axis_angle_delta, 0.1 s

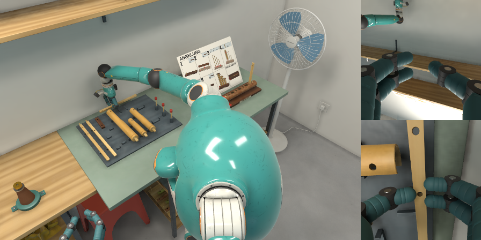R 510 -601 43, 3 -3 -100, 65 -76 4, 8, tips 0 -14 129, 12 11 130, -12 11 130. L 376 208 296, 38 -93 -2, 93 38 -1, 19, tips 0 19 145, 12 -18 146, -12 -17 146. Base. Camera 91 559 961, 3 -75 -66, -100 -1 -2

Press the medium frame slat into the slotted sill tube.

right position: 0.0 0.9 2.8; rotation: -0.48 -0.32 -0.82 4.7; gripper: 0.0; thumb: 0.0 1.6 -1.1; index: 0.0 -1.4 -0.9; middle: 0.0 -1.4 -0.9
left position: 0.0 0.0 0.0; gripper: 1.9; index: 0.0 0.0 0.0; middle: 0.0 0.0 0.0
base: 0.0 0.0 0.0
